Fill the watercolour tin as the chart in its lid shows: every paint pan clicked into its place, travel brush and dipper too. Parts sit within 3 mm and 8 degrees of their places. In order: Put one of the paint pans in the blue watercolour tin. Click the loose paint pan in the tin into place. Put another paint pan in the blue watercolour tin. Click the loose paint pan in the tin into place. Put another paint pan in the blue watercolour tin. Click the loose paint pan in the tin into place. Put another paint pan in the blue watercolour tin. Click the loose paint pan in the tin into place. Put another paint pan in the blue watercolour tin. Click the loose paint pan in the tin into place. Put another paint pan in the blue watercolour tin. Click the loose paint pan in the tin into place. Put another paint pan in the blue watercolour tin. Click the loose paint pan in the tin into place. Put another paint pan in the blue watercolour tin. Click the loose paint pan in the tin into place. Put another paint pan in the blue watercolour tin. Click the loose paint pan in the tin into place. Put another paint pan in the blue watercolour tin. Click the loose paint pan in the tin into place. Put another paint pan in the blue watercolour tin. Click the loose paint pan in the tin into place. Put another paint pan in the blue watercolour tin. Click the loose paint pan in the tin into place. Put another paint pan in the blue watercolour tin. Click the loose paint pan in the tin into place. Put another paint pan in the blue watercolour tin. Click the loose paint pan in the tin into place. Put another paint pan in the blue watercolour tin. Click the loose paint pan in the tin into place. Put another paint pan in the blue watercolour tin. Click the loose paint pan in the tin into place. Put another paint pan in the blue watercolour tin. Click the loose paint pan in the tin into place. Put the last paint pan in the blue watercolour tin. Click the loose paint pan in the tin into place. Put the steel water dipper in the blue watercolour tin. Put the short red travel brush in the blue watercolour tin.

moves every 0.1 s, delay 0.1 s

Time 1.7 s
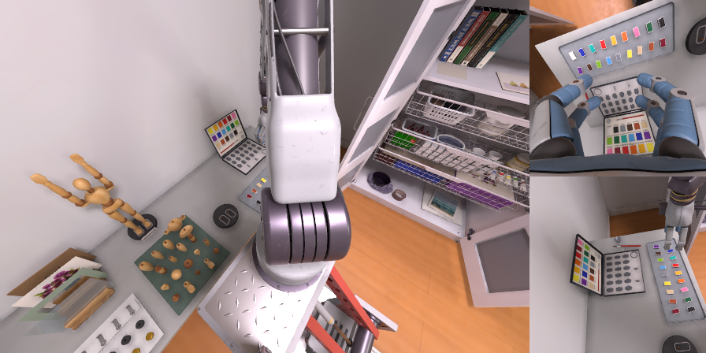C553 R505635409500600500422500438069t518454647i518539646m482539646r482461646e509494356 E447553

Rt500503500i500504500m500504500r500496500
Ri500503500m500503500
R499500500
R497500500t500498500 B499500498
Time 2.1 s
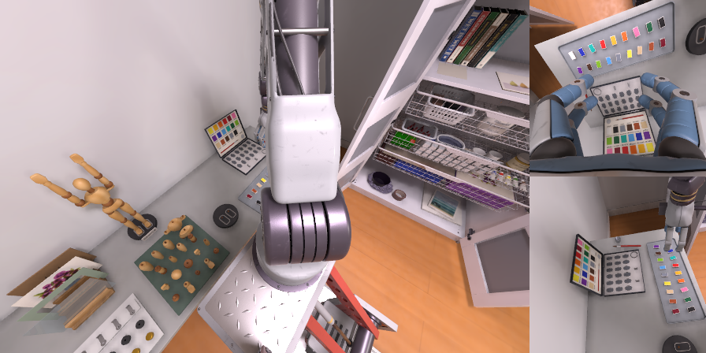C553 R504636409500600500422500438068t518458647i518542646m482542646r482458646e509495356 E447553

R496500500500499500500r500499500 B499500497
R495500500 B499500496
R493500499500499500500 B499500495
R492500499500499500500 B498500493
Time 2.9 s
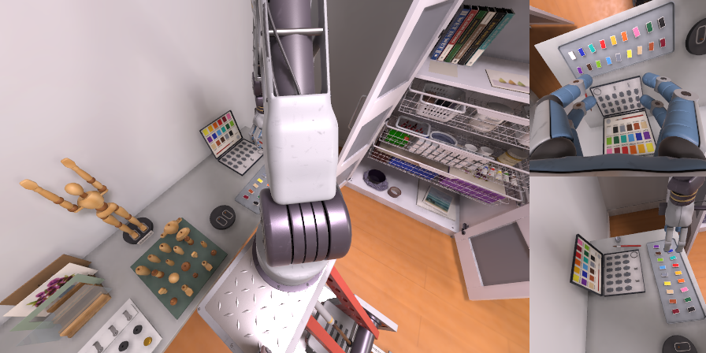C553 R499636409500600500423500436070t518457647i518543646m482543646r482457646e506495356 E447553

R484500498500497500500 B496500488
R482500498 B496500487
R482500498500497500500 B495499486
R481500497500497501500 B495499485
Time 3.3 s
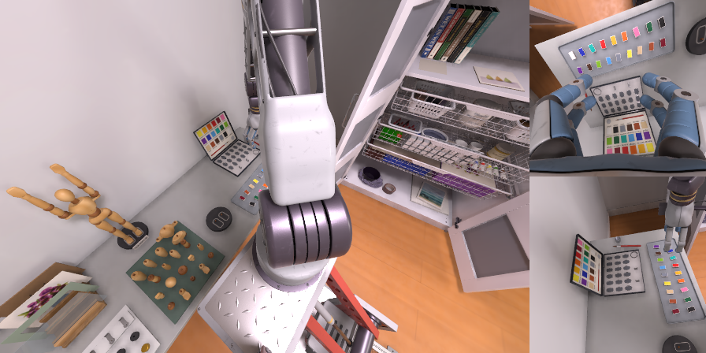C553 R496635405500600500426500433070t518457647i518543646m482543646r482457646e504494353 E447553

R479500497500497501500 B494500484
R477500496500497500500 B494500483
R476500496500496500500 B494499482
R476500495500496500500 B494499481
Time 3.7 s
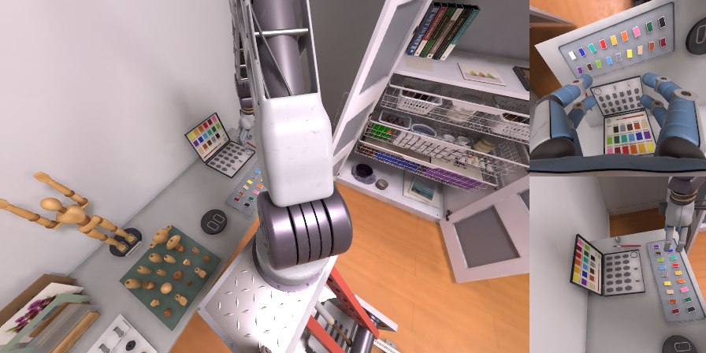C553 R487635404500600500429500430070t518457647i518543646m482543646r482457646e500495352 E447553

R474500494500496500500 B493499480
R473500494500496500500 B493499480
R472500493500496500500 B493499479
R472500492500496500500 B492499478
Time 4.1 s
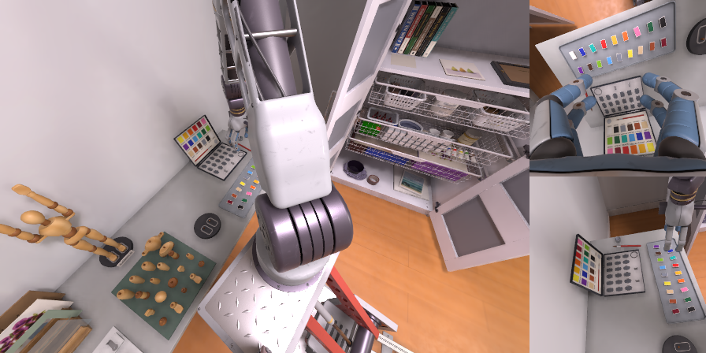C553 R479635398500600500433500426070t518457647i518543646m482543646r482457646e496494346 E447553

R471500491500496501500 B492499477
R470500491500496501500 B492498477
R469500490500495500500 B492498476
R469500489500495500500 B491498475
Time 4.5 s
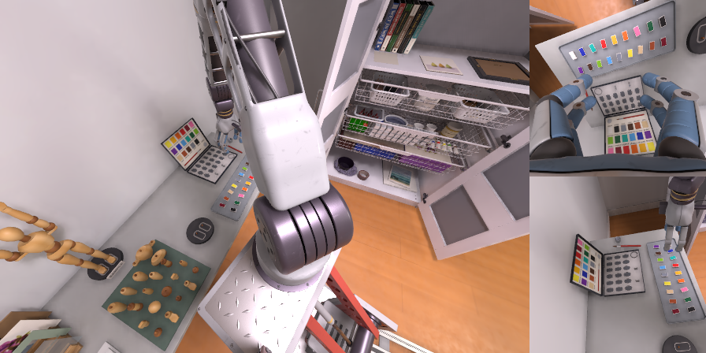C553 R460636401500600500437500422070t518457647i518543646m482543646r482457646e482496350 E447553

R468499488500495500500 B491498475
R468500489500495500500 B491497475
R467500486500495500500 B491497475
R467500485500495501500 B491498474
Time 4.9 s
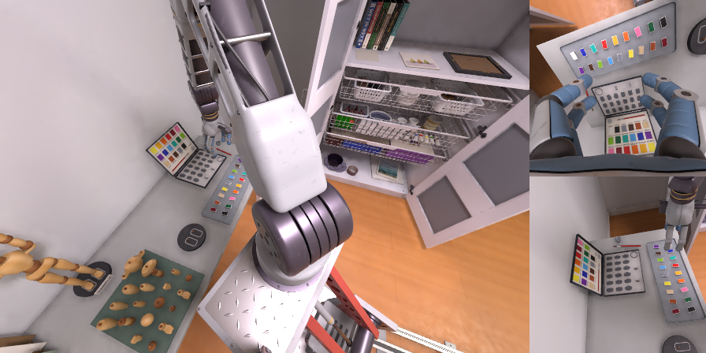C552 R449634396500600500443500418070t518457647i518543646m482543646r482457646e477495347 E447553

R467500484500495501500 B491498473
R467500484500495500500 B491497473
R467501483500495500500 B491496473
R466500481500495500500 B491496473
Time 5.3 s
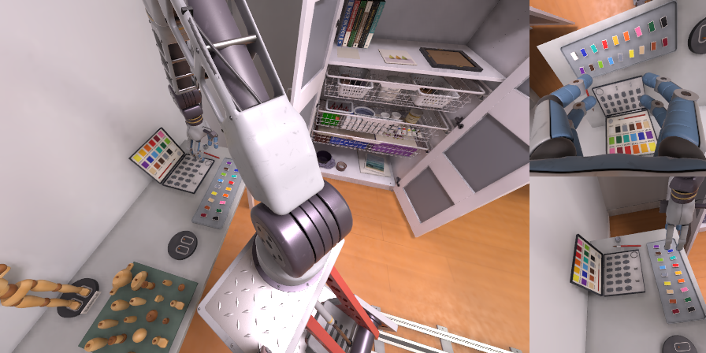C553 R437634387500600500449500414070t518457647i518543646m482543646r482457646e471495341 E447553

R468500481499495500500 B491496473
R468500480500495500500 B491496473
R468500480500495501500 B491496473
R468500479500495501500 B491496473
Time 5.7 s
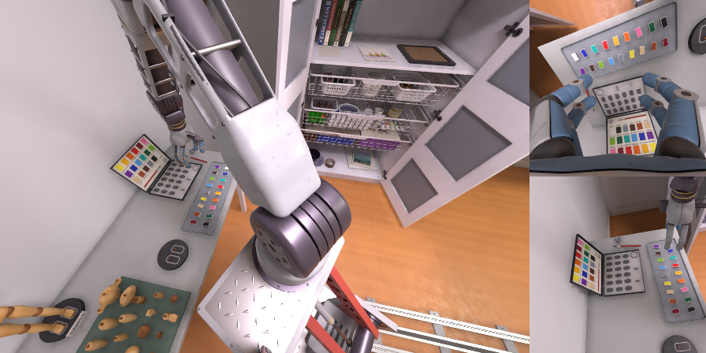C553 R421636380500600500455500411070t518457647i518543646m482543646r482457646e461499337 E447553

R469500478500494500500 B492496474
R469500478500494500500 B492495474
R470500477500495500500 B492495474
R472500477499496500500 B491495474
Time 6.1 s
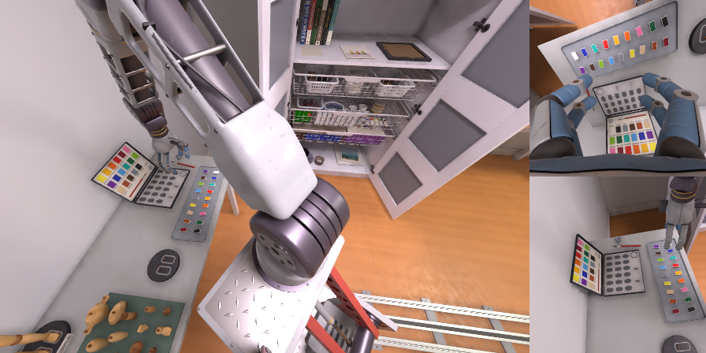C553 R410636371500600500462500407070t518457647i518543646m482543646r482457646e456500331 E447553

R472500476500495500500 B492496474
R473500476500495500500 B493495474
R473500475500495500500 B493495475
R474500477499495500500 B492495476
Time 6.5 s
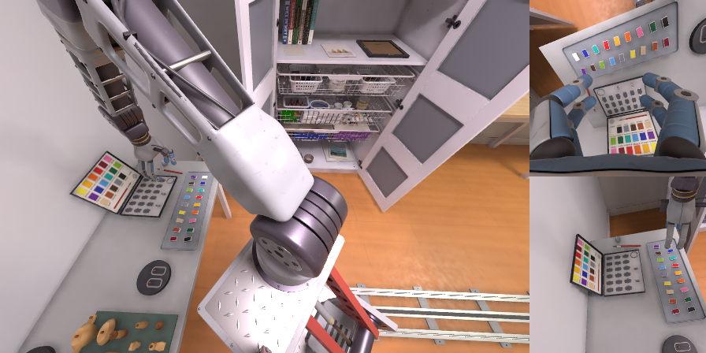C553 R399637363500600500468500405070t518457647i518543646m482543646r482457646e449503327 E447553

R475499475500495501500 B493495477
R477500477500496501500 B494495477
R478500476500496500500 B494496477
R479500476500496500500 B494496478
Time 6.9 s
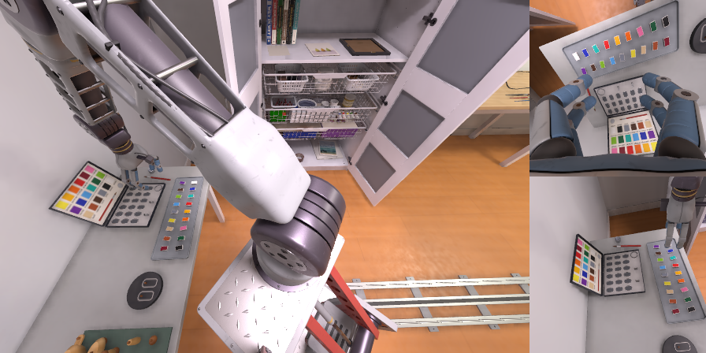C552 R390636353500600500474500403070t518457647i518543646m482543646r482457646e445503322 E447553

R480500476500496500500 B494495479
R480500477500496500500 B494495480
R482500478500496500500 B495495480
R483500479500496500500 B496496481
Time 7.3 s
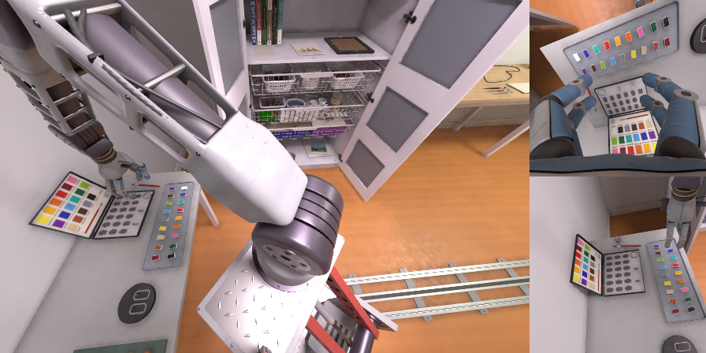C552 R380634343500600500480500402070t518457647i518543646m482543646r482457646e439503315 E447553

R484500480499497500500 B496496482
R485500479499497500500 B495496483
R486501482500497501500 B496496484
R487500481500497501500 B496496485
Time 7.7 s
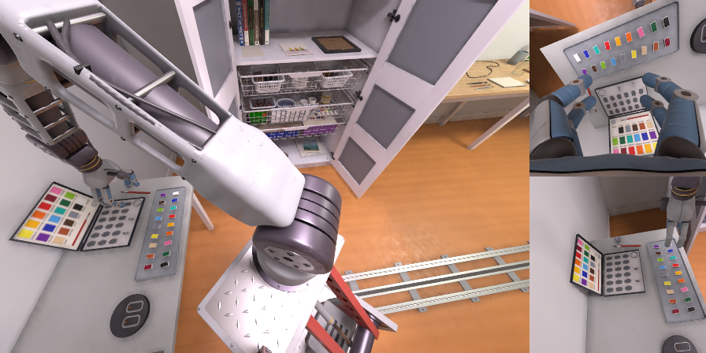C552 R372638334500600500485500401070t518457647i518543646m482543646r482457646e434509310 E447553

R488500484500497500500 B497497486
R490499483500497500500 B497497487
R491500485500498500500 B498497488
R492500487500498500500 B497497489
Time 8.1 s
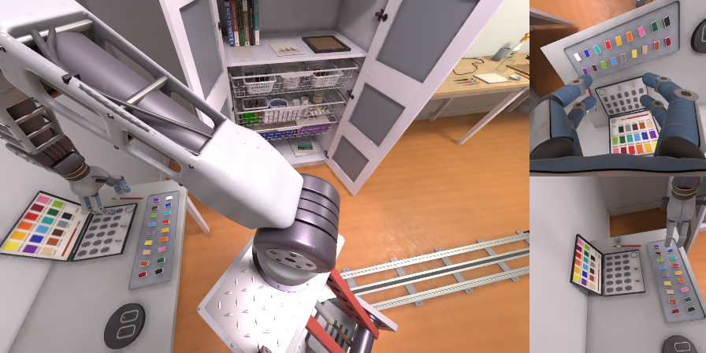C552 R367635327500600500489500401070t518457647i518543646m482543646r482457646e432506306 E447553

R492500488 B497498490
R493500489500498500500 B498498491
R494501491 B499498493
R496500493 B499499494
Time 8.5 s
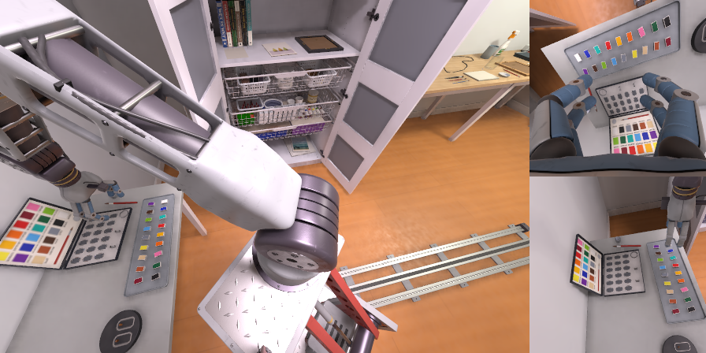C552 R364635322500600500492500400070t518457647i518543646m482543646r482457646e430507304 E447553

R496500493500499500500 B499499495
R497500495 B499499496
R498500497 B499499497
R499499497
